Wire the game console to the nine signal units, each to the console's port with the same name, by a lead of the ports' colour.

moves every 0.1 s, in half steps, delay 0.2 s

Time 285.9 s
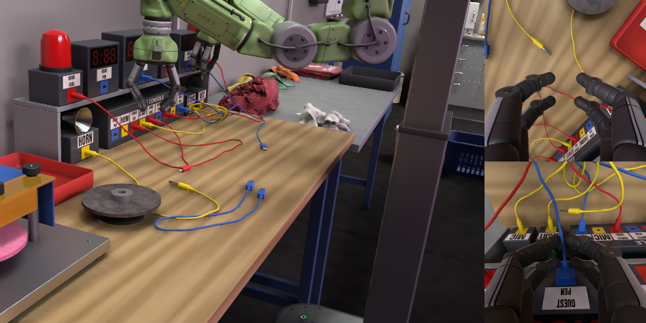C519 R478576689478597509461500408003t519488646i518507646m482514647r482485647e561544661 L461574544500600500401500486027t519522647i518479646m482479646r482521646e534536553

R514498496
R513500495m500499500
R511500496
R512498497
R514498496
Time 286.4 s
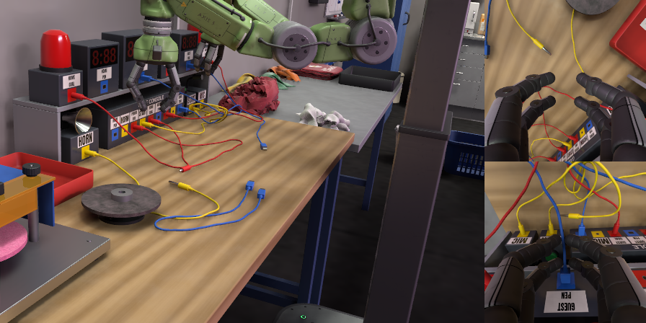C519 R481576688478597509462500408004t519488646i518508646m482512646r482489646e564545660 L461574544500600500401500486027t519522647i518479646m482479646r482521646e534536553

R514498496
R511498498
Rt500501501i500499501m500499501r500501501
R503500501t500504501i500496501m500496501r500504501
hold
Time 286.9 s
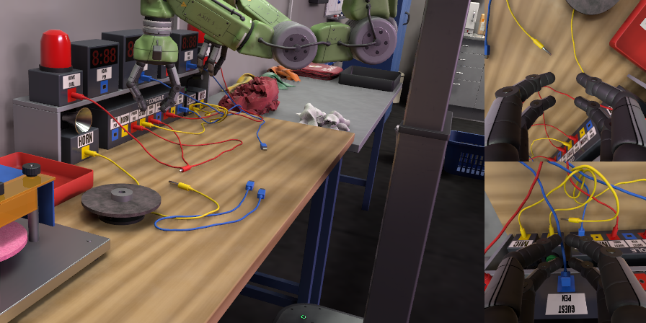C519 R484576687478597509462500408004t519488646i518508646m482511646r482489646e566546660 L461574544500600500401500486027t519522647i518479646m482479646r482521646e534536553

Rt500506500m500494500r500506500
Rt500506499i500494499m500493499r500506499
Rt500507499i500495499m500493499r500507499
Rt500507499m500492499r500506499
Rt500503499i500494498m500494498r500506498
